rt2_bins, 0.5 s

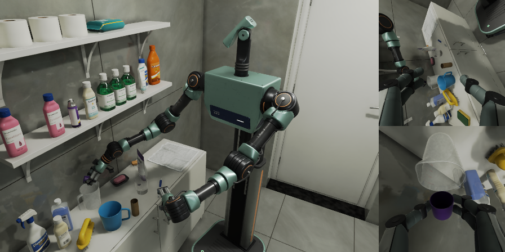R 621 -575 187, 62 -35 -70, 49 87 0, 34, tips 0 -26 145, 12 25 146, -12 26 146. L 547 -23 326, -37 -72 -59, 24 54 -81, 69, tips 0 44 145, 12 -42 147, -12 -42 147. Camera 1095 618 1135, -65 -59 -47, -67 74 0

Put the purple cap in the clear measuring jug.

0 128 126 118 129 131 127 215 128 128 128 128 128 128 128 128 128 128 128 128 128 128 128 114 128 128 128 128 128 128 128 128 128
